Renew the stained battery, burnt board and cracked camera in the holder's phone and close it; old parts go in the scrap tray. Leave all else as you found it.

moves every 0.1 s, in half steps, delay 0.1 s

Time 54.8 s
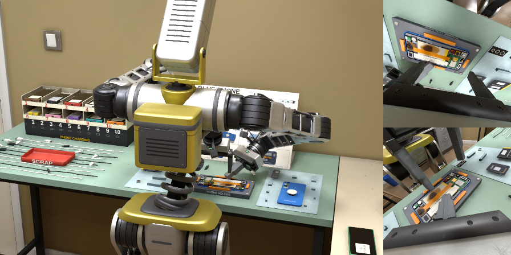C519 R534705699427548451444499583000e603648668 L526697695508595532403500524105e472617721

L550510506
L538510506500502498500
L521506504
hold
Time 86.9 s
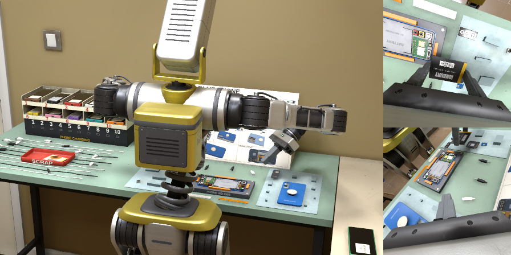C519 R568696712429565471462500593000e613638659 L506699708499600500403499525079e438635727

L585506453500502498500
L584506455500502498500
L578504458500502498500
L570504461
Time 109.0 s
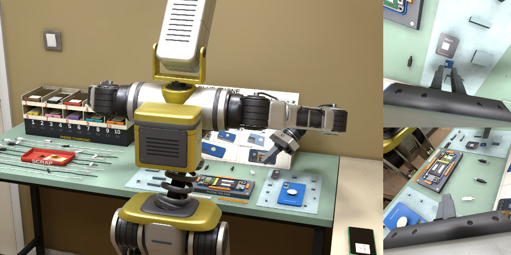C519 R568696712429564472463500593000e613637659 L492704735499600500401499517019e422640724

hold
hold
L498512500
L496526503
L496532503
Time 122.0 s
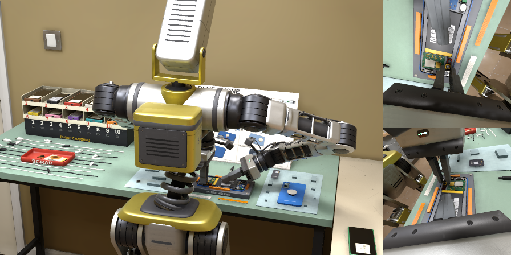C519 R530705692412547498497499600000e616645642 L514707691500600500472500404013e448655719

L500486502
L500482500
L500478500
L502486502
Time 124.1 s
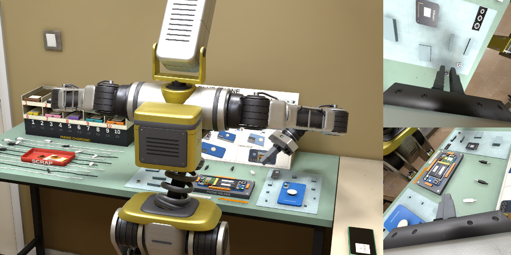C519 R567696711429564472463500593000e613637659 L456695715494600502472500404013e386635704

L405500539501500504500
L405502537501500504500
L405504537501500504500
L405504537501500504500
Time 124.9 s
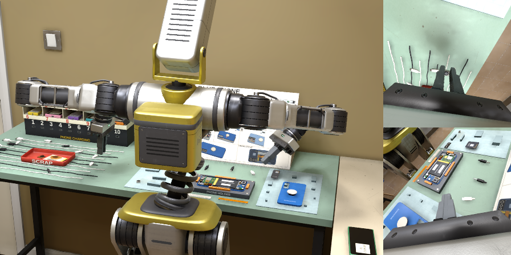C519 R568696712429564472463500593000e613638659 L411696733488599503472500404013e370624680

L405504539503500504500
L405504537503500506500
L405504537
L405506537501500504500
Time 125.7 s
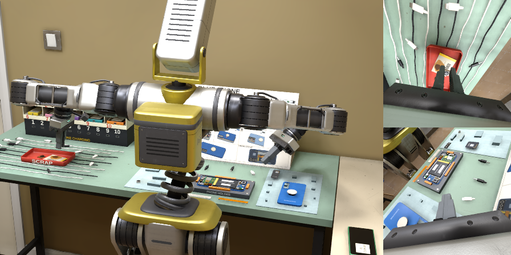C519 R568696712429564472463500593000e613638659 L371698749483598504473500404013e369623678

L409504536
L414504533501500504500
L435504525
L457502520
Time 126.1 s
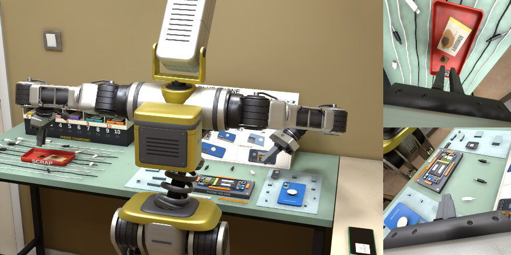C519 R568696712429564472463500593000e613638659 L351699756481598505473500404013e372627685

L477500510
hold
hold
hold
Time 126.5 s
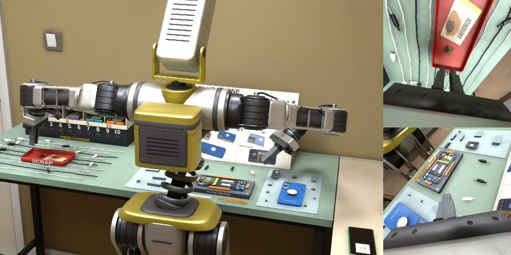C519 R568696712429564472463500593000e613638659 L347699758480598506473500404013e373628686

L500502500
L500510500
L502526500
L502538500
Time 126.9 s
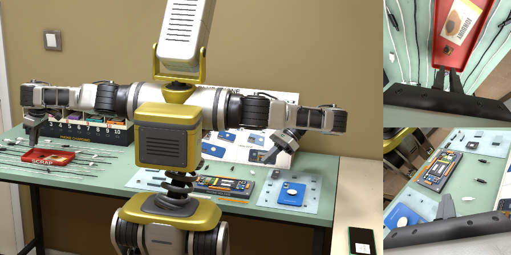C519 R568696712429564472463500593000e613638659 L347702758480598505473500404013e373628687

L500540500
L500536500
L500526500
L502516500
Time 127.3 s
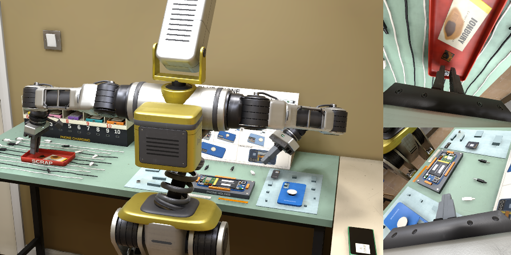C519 R568696712429564472463500593000e613638659 L347709758480598505473500404013e375631689

L500510500
L500506500
L500504500
L500502500500500502510
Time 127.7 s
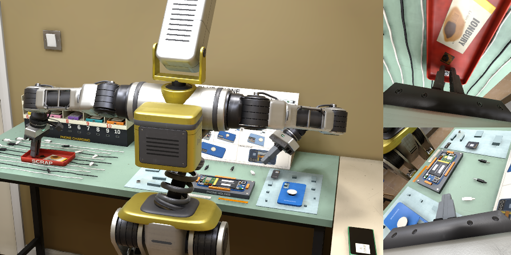C519 R568696712429564472463500593000e613638659 L347711758480598506473500404014e375632689

L500502500500500502508
hold
hold
hold
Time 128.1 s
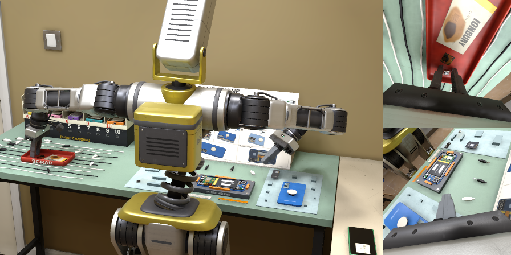C519 R568696712429564472463500593000e613638659 L347711758479598506473500404021e375632689

hold
hold
hold
L498500498
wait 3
L502486500
L504470497
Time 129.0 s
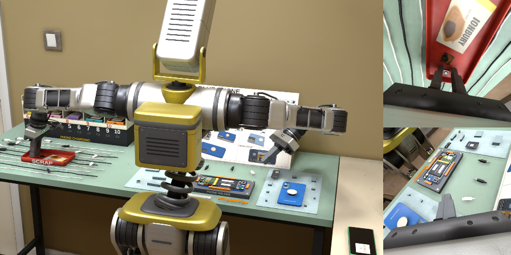C519 R568696712429564472463500593000e613638659 L347711757479598506473500404021e375631689

L515454493500500498500
L530448487499498496505
L558460472499496496500
L582476459499494496500
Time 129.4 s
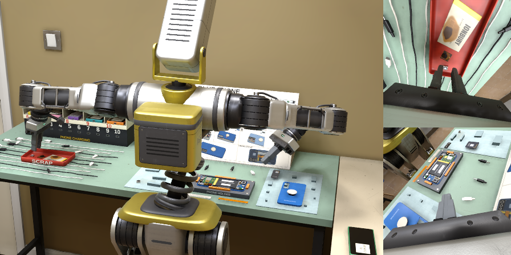C519 R568696712429564472463500593000e613638659 L355700754481598505474500403026e371626682

L591488454499492494500
L593494453499492492500
L595498453497494492500
L595500453497494494500
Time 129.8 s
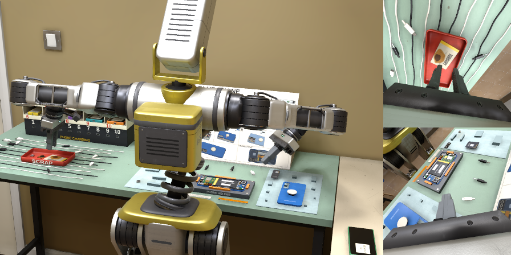C519 R568696712429564472463500593000e613638659 L372698745485599504479501402026e368621675

L593500453499494494500
L595502453499494494500
L593504453497494494500
L593504453497494494500
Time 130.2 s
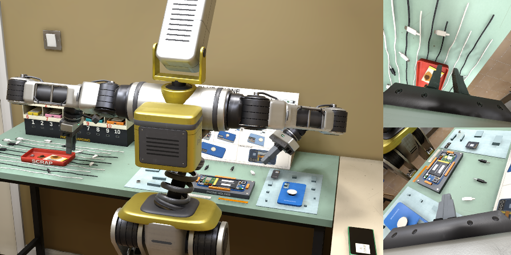C519 R568696712429564472463500593000e613638659 L393698734488599503483501401026e368620673

L593506453499492492500
L594508455499492492500
L596508455499494494500
L594508455499494494500
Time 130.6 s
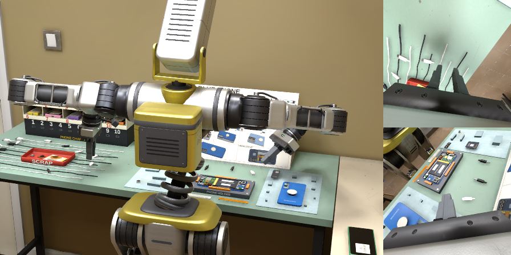C519 R568696712429564472463500593000e613638659 L417700723493600501489500401026e369623677

L593508453499494494500
L593510453499494494500e522534547
L593510453499492494500e528534554
L592508456499492494500e536542557
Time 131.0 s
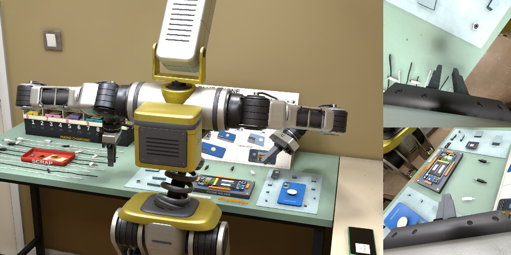C519 R568696712429564472463500593000e613638659 L438702712497600500494500400026e374631687

L588506456499494496500
L580506460499496496500
L560506471
L539504481
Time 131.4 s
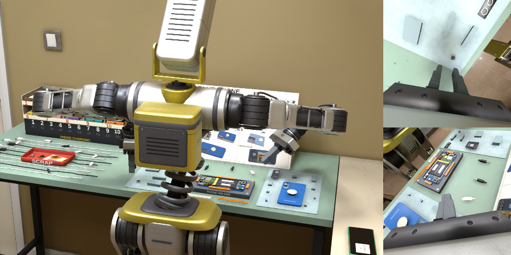C519 R568696712429564472463500593000e613637659 L454703704499600500497500400026e384641699

L520502488
hold
hold
hold
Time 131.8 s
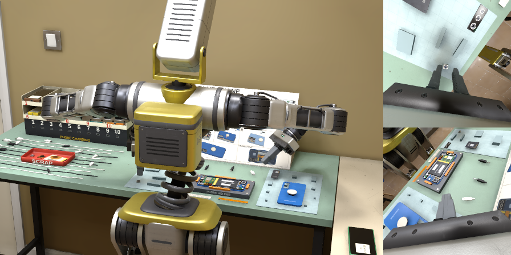C519 R568696712429564472463500593000e613637659 L458704702500600500497500400026e386643700

L498514502500494500500
L499528504500490500500
L499532504500492500500
L500532500500494500500
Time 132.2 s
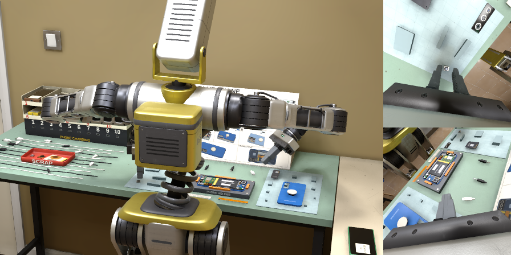C519 R568696712429564472463500593000e613637659 L457708703499600500502500400026e386645700

L500524500
L500514500
L500508500
hold
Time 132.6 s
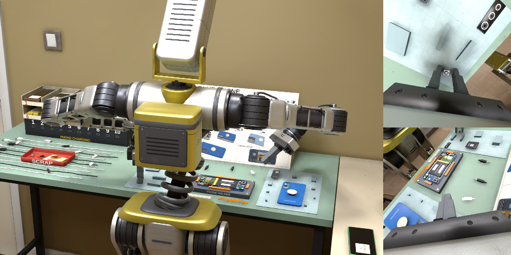C519 R568696712429564472463500593000e613637659 L457712703500600500503500400026e386646699

L500502500
L500502500500500500483
L500500500
hold
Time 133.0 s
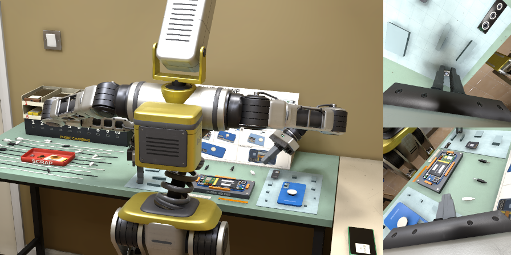C519 R568696712429564472463500593000e613637659 L457713703500600500503500400013e386647699

hold
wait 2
L504480499500502500500
L512460498500504500500
L537452494500508500500
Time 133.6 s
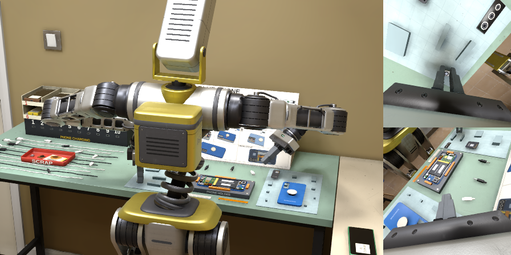C519 R568696712429564472463500593000e613637659 L458709703500600500502500400013e387646700

L565452489500512500500e562514556
L585462485500514500500
L594474482500516500500
L598486481500516500500
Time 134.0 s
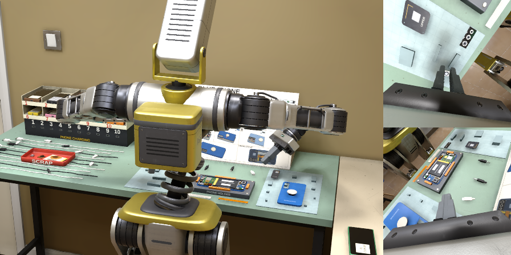C519 R568696712429564472463500593000e613638659 L476700699500600500491500400013e406651713

L600496481500514500500
L600502481500514498500
L600506481500516498500
L594506482500514500500e604496516
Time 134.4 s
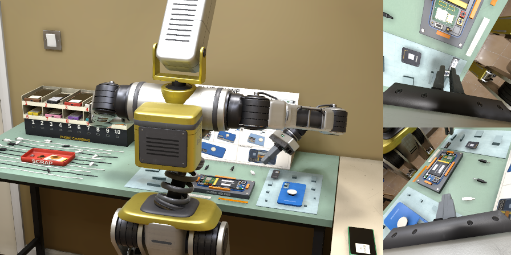C519 R568696712429564472463500593000e613638659 L498700695500600500480500402013e432656719

L584506483502512500500e592480515
L565504489502510498500e566486505
L541502493500506498500e540496499
L519502495
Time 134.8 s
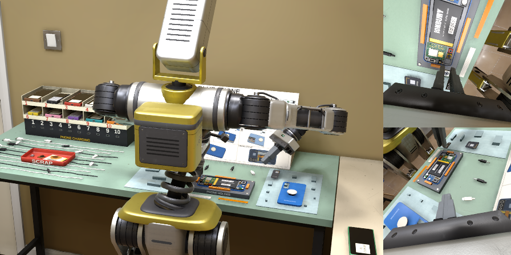C519 R568696712429564472463500593000e613638659 L512701692499600501473500404013e447653721

L506500499
hold
L500500500
L500502500500502500500
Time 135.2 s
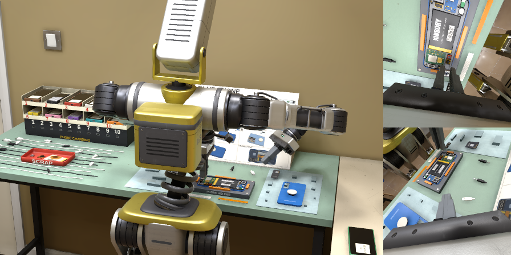C519 R568696712429564472463500593000e613638659 L514701691500600500472500404013e448653720

L500510500
L500520500500500500500
L500526500
L500526500
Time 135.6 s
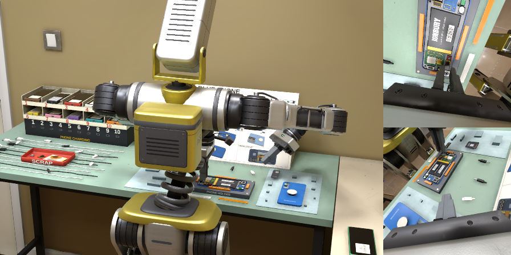C519 R568696712429564472463500593000e613638659 L514705691500600500472500404013e448655720

L500518500
L500510500
L500506500
hold
